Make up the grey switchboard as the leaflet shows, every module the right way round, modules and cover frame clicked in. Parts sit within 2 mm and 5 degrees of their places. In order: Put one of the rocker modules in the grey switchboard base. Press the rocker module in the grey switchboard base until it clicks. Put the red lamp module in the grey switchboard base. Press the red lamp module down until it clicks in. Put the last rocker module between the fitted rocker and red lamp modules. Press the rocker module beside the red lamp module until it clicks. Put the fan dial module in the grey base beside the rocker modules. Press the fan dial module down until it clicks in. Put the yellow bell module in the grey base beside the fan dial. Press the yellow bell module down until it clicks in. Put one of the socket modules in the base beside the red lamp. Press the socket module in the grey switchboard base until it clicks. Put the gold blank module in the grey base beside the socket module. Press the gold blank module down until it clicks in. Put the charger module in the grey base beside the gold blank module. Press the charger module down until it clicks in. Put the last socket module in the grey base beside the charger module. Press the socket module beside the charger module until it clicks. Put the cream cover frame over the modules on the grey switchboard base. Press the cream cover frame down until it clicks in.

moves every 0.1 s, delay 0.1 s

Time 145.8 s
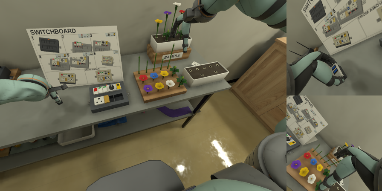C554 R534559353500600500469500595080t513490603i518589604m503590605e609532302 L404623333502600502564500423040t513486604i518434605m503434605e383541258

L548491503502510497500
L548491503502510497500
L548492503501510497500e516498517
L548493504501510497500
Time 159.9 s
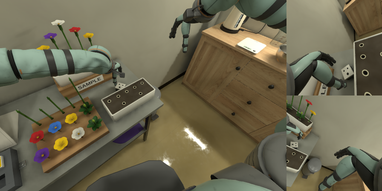C554 R534560352500600500469500595080t513490603i518589604m503590605e608532301 L472612357500600500482500402058t513496605i518426605m504425605e415543284

L502530509501509499500
L502523503501506500500
L500514500501503500500
L499507499
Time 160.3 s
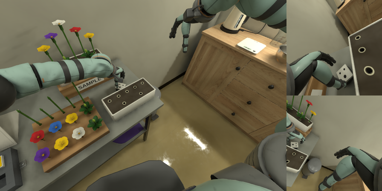C554 R534559352500600500469500595080t513490603i518589604m503590605e608532301 L473624362500600500470500405058t513496605i518426605m504425605e420556286

L500503498
hold
hold
hold
L500503498500501500500
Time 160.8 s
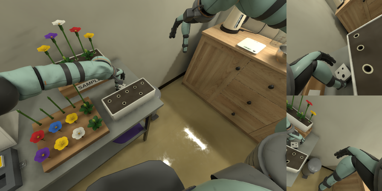C554 R534559352500600500469500595080t513490603i518589604m503590605e608532301 L473626362500600500470500405058t513496605i518426605m504425605e420557286

L500508498
L500512499e507507501
L500513499t500499500i500503500m500503500
L500510498t500496500
